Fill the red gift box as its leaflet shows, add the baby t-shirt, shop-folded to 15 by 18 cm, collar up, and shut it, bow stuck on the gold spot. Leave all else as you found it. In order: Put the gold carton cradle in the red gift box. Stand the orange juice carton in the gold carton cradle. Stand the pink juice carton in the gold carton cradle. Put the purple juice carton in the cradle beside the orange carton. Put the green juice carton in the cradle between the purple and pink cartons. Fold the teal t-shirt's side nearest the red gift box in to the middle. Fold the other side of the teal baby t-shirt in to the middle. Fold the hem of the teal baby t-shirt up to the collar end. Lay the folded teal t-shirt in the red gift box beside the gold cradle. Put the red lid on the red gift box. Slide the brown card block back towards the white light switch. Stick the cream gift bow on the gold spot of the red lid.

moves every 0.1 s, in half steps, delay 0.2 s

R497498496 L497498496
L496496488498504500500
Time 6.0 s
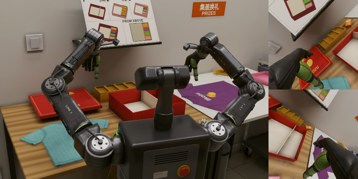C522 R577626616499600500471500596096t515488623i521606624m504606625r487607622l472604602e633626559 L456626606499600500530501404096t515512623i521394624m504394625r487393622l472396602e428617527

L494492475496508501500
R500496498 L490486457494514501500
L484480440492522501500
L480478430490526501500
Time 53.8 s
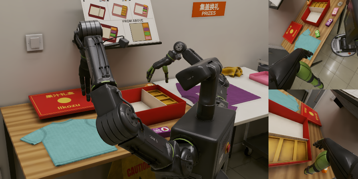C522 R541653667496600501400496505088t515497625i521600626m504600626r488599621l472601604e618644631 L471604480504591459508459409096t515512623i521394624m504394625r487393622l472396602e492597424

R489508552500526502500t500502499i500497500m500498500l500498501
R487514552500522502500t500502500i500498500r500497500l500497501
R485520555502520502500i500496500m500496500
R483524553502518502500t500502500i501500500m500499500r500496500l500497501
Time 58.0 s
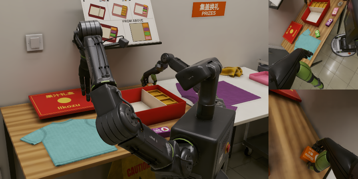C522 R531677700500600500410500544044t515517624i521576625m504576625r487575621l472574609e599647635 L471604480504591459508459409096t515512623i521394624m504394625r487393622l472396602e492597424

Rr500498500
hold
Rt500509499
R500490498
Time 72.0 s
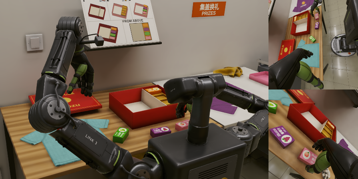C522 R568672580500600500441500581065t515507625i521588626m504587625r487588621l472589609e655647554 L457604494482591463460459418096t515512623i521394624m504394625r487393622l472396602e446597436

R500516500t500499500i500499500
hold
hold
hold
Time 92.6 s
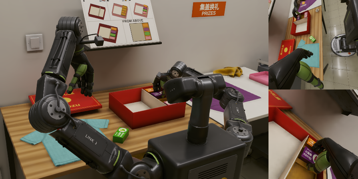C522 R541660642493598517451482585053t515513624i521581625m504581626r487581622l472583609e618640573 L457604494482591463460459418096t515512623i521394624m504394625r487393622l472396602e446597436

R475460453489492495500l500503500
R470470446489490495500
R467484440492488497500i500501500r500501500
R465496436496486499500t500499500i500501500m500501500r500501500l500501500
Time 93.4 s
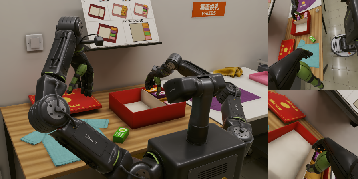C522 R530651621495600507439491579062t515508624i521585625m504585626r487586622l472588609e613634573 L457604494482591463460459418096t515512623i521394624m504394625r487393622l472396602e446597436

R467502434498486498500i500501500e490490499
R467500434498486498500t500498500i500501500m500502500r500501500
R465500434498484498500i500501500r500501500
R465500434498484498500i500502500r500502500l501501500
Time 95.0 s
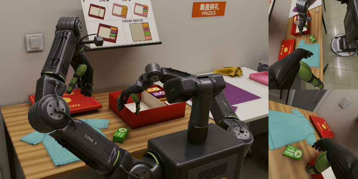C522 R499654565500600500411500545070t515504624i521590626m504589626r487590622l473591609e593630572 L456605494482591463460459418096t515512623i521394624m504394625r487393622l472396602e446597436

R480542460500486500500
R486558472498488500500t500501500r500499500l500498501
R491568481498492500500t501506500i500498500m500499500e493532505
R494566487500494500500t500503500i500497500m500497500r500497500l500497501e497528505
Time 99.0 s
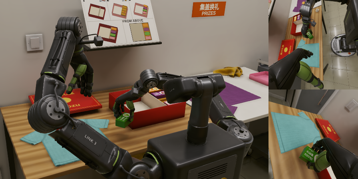C522 R496655558499600500410499544043t515517624i521575626m504575625r487575622l472571609e588629571 L456605494482591463460459418096t515512623i521394624m504394625r487393622l472396602e446597436

R544478554500516502500
R547492560502516502500
R549496560503516504500
R549498560501516504500
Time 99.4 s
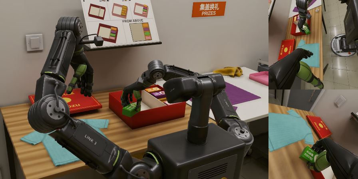C522 R504649569498600501416497555043t515517624i521575626m504575625r487575622l472571609e597628572 L456605494482591463460459418096t515512623i521394624m504394625r487393622l472396602e446597436

R549498560500514502500
R549498562502514502500e548508499
R549496562502514502500t499508499r501498499e544506498
R547496560500516502500e540506496
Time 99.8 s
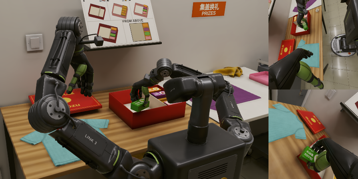C522 R514649583496600502423495564043t515517624i521575626m504575625r487575622l472571609e607631572 L456605494482591463460459418096t515512623i521394624m504394625r487393622l472396602e446597436

R547496560500516502500
R547498560503516504500
R549498560503514504500t499509499r499500500
R549498560502514502500
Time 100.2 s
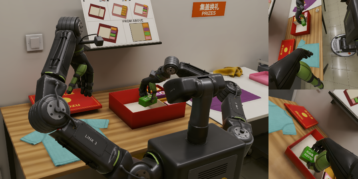C522 R524649596494600503431493572043t515517624i521575626m504575625r488574621l472571609e615632572 L456604494482591463460459418096t515512623i521394624m504394625r487393622l472396602e446597436

R547496560500516502500
R547496560500516502500
R547496560503516504500
R547496560503514504500e522504495
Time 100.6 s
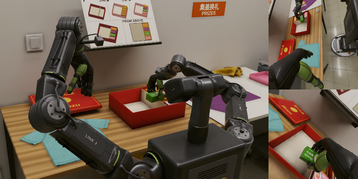C522 R533649608493600504439492579043t514517624i521575626m504575625r487575622l472571609e619634571 L457604494482591463460459418096t515512623i521394624m504394625r487393622l472396602e446597436

R547498560502514502500e518502496
R546502556500514502500e516502496
R541508551500514502500e514506496
R529516534
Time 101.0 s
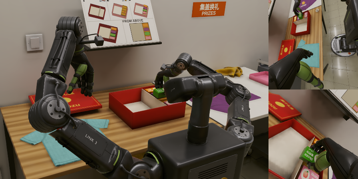C522 R543649622491599506448490585043t514517624i521575626m504575625r487575622l472571609e624635570 L457604494482591463460459418096t515512623i521394624m504394625r487393622l472396602e446597436

R514522516
R505514505
R502504500
hold
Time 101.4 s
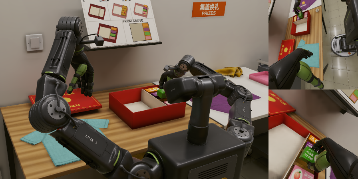C522 R548654629491599506452490587043t514517624i521575626m504575625r487575622l472571609e626638570 L457604494482591463460459418096t515512623i521394624m504394625r487393622l472396602e446597436

Rt501509499r501499500
hold
hold
R499496496
R497496494
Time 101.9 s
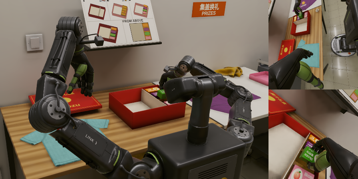C522 R548654629491599506452490587043t515517624i521575626m504575625r488575622l472571609e626638570 L457604494482591463460459418096t515512623i521394624m504394625r487393622l472396602e446597436

hold
hold
hold
R502502498500500502500
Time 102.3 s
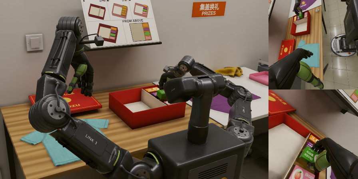C522 R548654628491599506452490587043t515517624i521575626m504575625r488575622l472571609e626638570 L457604494482591463460459418096t515512623i521394624m504394625r487393622l472396602e446597436

R504508497
R506510497502500502500
R503510495503498504500
R503510495
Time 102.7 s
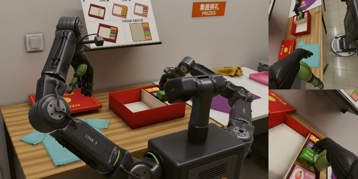C522 R548656628490599507452489587043t515517624i521575626m504575625r488575622l472571609e628639570 L457604494482591463460459418096t515512623i521394624m504394625r487393622l472396602e446597436

R503510495
R501510496
R502510498500500498500
R502508500499500496500
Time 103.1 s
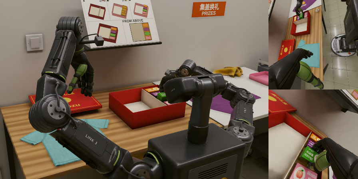C522 R548658628488599507451488586043t515517624i521575626m504575625r488575622l472571609e629640569 L457604494482591463460459418096t515512623i521394624m504394625r487393622l472396602e446597436

R502504500499500494500
R500502498497500492500
R498500498497500492500
R498502498497500492500
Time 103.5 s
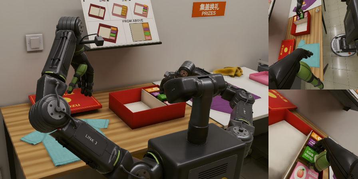C522 R549661628492600506451491587043t515517624i521575626m504575625r488575622l472571609e628641570 L457604494482591463460459418096t515512623i521394624m504394625r487393622l472396602e446597436

R498502500497502492500
R498502500497502492500
R498500498497500492500
hold
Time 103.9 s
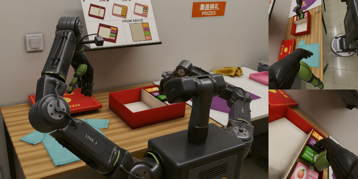C522 R548662628498600503451496587043t515517624i521575626m504575625r488575622l472571609e625640571 L457604494482591463460459418096t515512623i521394624m504394625r487393622l472396602e446597436

R500496498
R500496498500500500500
hold
R500498498t501506499i499497499r499499500
Rt500502500i500499500m500499500r500499500
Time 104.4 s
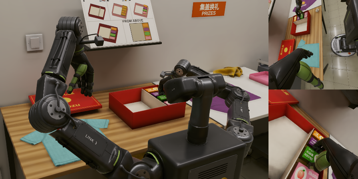C522 R548662628500600502451498587043t515517624i521575626m504575625r488575622l472571609e624639571 L457604494482591463460459418096t515512623i521394624m504394625r487393622l472396602e446597436

Rt500499500i500501500m500501500r500501500l500501500
Rt500497500i500503500m500504500r501504500l500504500
Rt500497500i500503500
Rr500503500
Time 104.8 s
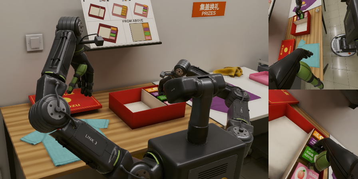C522 R548662628500600502451498587045t515516625i521576626m504575625r488575622l472572609e623639571 L457604494482591463460459418096t515512623i521394624m504394625r487393622l472396602e446597436

Rm500502500
Rt500498500m500502500
hold
Rt500497500m500503501
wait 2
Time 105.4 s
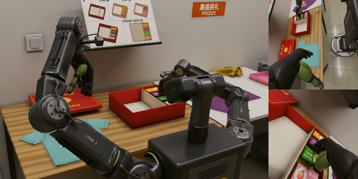C522 R548662628500600502451498587049t515514624i521578626m504578625r488579622l472575609e623639571 L457604494482591463460459418096t515512623i521394624m504394625r487393622l472396602e446597436

Rm500502500
R502500500m500502500
Rt500497500
hold
Rt499497500
hold
Rm500503500
R502494498t499496500
R502482498
R499468494t499495500i500501500m500503501r500501500l500501500
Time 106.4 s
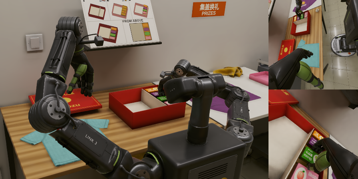C522 R548662628500600502451498587050t515514624i521578626m504579625r488579622l472575609e623639571 L457604494482591463460459418096t515512623i521394624m504394625r487393622l472396602e446597436

R494460485500496500500t500497499m500499500
R490460471498494500500t500501500i500503500m500499500r500502500l500507500
R485462462498492500500t501503500i500502500l500507500e497476496
R482464458500492500500t501502501i500502500m500501500r500502500l500507500e497476496
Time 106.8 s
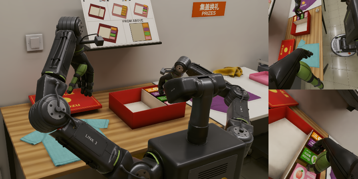C522 R548657627500600502450498587056t514509624i521579626m504582626r488579622l472576609e622637571 L457604494482591463460459418096t515512623i521394624m504394625r487393622l472396602e446597436

R482466458500492500500t500501500
R482468458498490500500t500499500i500502500m500502500r500502500l500502500
R482466456498490500500
R482466456498492500500t500498500i500502500m500502500r500503500l501502500
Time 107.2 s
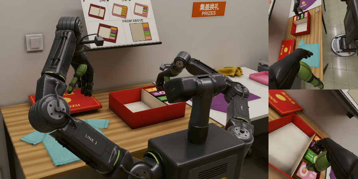C522 R544650619500600502445499584055t515512625i521581626m504581625r488581622l472584610e622633570 L457604494482591463460459418096t515512623i521394624m504394625r487393622l472396602e446597436

R482466458498492500500r500502500
R485470464498492500500i500501500m500502500r500502500
R488476469500494500500t500499500i500501500
R493484481500496500500
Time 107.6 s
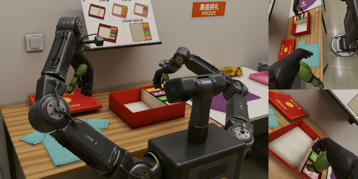C522 R540643610500600500440500580058t515510624i521583626m504583625r488584622l473586610e619630570 L457604494482591463460459418096t515512623i521394624m504394625r487393622l472396602e446597436

hold
hold
hold
B500503500
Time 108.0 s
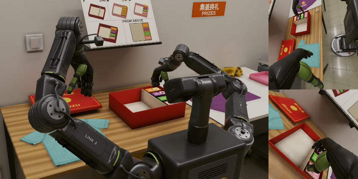C522 R538640605500600500437500578060t515510624i521584626m504584625r488585622l473587610e618628570 L457604494482591463460459418096t515512623i521394624m504394625r487393622l472396602e446597436

B502513501
B504527501
B505540501
B506550502
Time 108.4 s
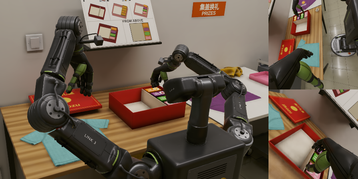C522 R534640604499600500437500578060t515510624i521584626m504584625r488585622l473587610e613628568 L453604493481591463460459418096t515512623i521394624m504394625r487393622l472396602e441597434

B507556503
B507557503
B506555502
B506549502
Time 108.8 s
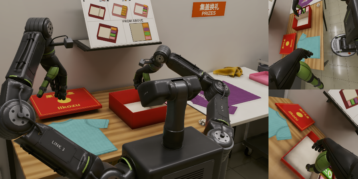C522 R513640596500600500436500577060t515510624i521584626m504584625r488585622l473587610e596628562 L432605484483591463460459418096t515512623i521394624m504394625r487393622l472396602e425597427

B505541501
B504529501
B502515501
hold
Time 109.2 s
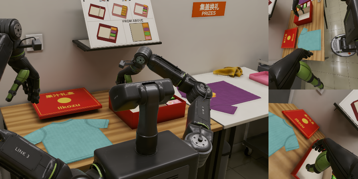C522 R492640587500600500436500577060t515510624i521584626m504584625r488585622l473587610e574628553 L412605475483591463460460417096t515512623i521394624m504394625r487393622l472396602e403597417

hold
hold
hold
hold
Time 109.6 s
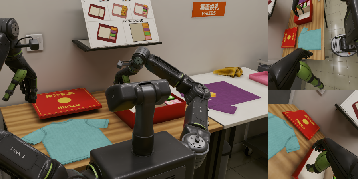C522 R493640588500600500436500577060t515510624i521584626m504584625r488585622l473587610e573628553 L413604475482591463461459418096t515512623i521394624m504394625r487393622l472396602e402597417

hold
hold
hold
R503500490m500499500 L508504515502498500500t500498500i500501500r500501500l500501500
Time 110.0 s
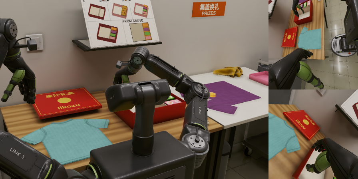C522 R491640587500600500436500577060t515510624i521584626m504584625r488585622l473587610e572628553 L412605475483591463461459417096t515512623i521394624m504394625r487393622l472396602e402597417

R499502480500502500500t500501500r500499500l500499500 L513512533504496499500t500492502i500504501m500502500r500504500l500503501
R496506470t500506500i500498500 L520522554506496497500i500505501m500505500l500502501
R495508464500502500500t500502500m500498500r500498500l500498500 L524528569508494497500t500497501i500504501r500505500l500502501
R496510460500504500500t500504500 L525530577510492497500t500499500m500500501l500502502
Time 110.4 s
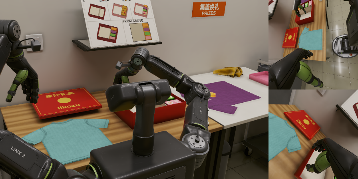C522 R491640585500600500437500577059t515510624i521584626m504584625r488585622l473586610e573628553 L413606480484592465462461416096t515508624i521397625m504395625r488396622l472398603e402597418

R496508460t500499500i500500499m500499500r500498500 L527530577510492497500t500493501i500504501m500500501r500505500l500504502e507492535
R496508458500502500500t500504500i500498500m500499500 L527530577510492497500t500498500i500503500m500504500l500499500e509492535
R496508458500502500500t500500499i499500500r500498500l500499500 L527530575510492499500t500497499i500504499m500509499r500505500l500503502e508494539
R496508458500504500500t500505500i500497500m500498500 L525530575510492499500i500502499m500503499l500503502e506496542
